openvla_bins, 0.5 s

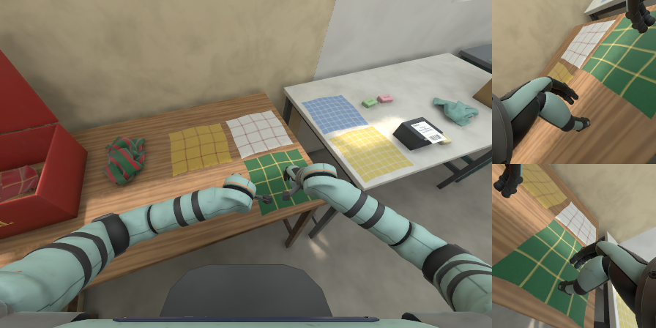R 147 71 672, 0 60 80, -18 -79 59, 39, tips 13 14 105, 18 66 105, 3 66 105. L -25 96 654, 0 59 81, 18 79 -58, 40, tips 13 -13 105, 18 -66 105, 3 -66 106. Base. Head 0 52. Camera 1475, 0 -59 -80

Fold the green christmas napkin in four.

128 128 128 128 128 128 125 128 128 128 128 128 128 128 128 128 128 128 128 128 128 128 126 128 128 128 128 128 128 128 128 128 177 46 153 128 128
